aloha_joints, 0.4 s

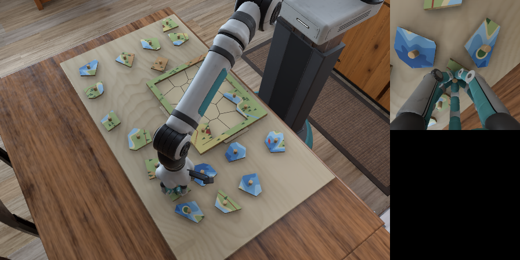R joints -23 82 31 0 65 43, 755 294 37, 3 1 -100, 94 -34 3, 9, tips 0 -13 147, 12 -4 148, 7 10 147, -7 10 148, -12 -4 147. Torso joints 844. Base. Camera 893 624 907, -28 -45 -85, -83 55 -1
[-0.399, 1.432, 0.537, 0.001, 1.135, 0.743, 0.06, 0.000, -0.013, 0.147, 0.012, -0.004, 0.148, 0.007, 0.010, 0.147, -0.007, 0.010, 0.148, -0.012, -0.004, 0.147, 0.844, 0.000, 0.000, 0.000]

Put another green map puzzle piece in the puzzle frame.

[-0.399, 1.406, 0.570, 0.001, 1.128, 0.743, 0.00, 0.000, -0.007, 0.144, 0.004, -0.001, 0.142, 0.003, 0.004, 0.143, -0.002, 0.003, 0.142, -0.005, -0.002, 0.143, 0.844, 0.000, 0.000, 0.000]
